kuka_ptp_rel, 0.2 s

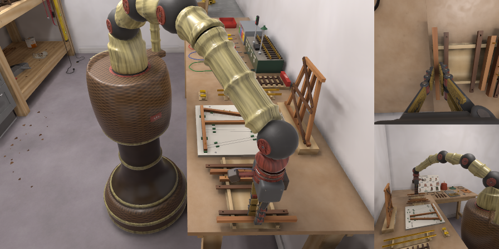R joints 8 58 15 46 1 60 -57, 832 -116 47, 1 1 -100, -75 66 0, 12. Torso joints 259. Camera 1008 -526 690, -58 52 -63, 67 74 -1

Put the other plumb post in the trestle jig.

PTP_REL {A1 -0.34, A2 -3.31, A3 0.78, A4 2.57, A5 -0.01, A6 -0.06, A7 0.35}
GRIP(0.0)
